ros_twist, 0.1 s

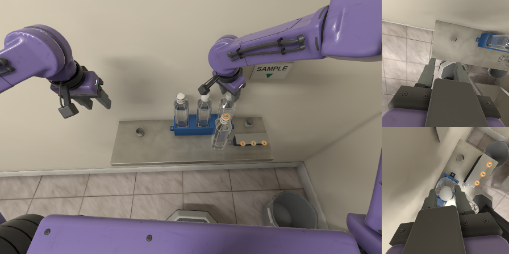R 555 -116 232, 24 -24 -94, -72 -70 0, 42. L 433 295 301, 21 1 -98, 9 -100 0, 44. Base. Head 3 59. Camera 119 4 705, 52 3 -85, 5 -100 0

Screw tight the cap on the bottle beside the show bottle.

right_twist: {linear: {x: 0.001, y: -0.001, z: 0.002}, angular: {x: 0.04, y: 0.01, z: 2.12}}
right_gripper: {position: 0.042}
left_twist: {linear: {x: 0.000, y: 0.000, z: 0.000}, angular: {x: 0.00, y: 0.00, z: 0.00}}
left_gripper: {position: 0.044}
cmd_vel: {linear: {x: 0.000, y: 0.000}, angular: {z: 0.00}}
head: {pan: 0.00, tilt: 0.00}
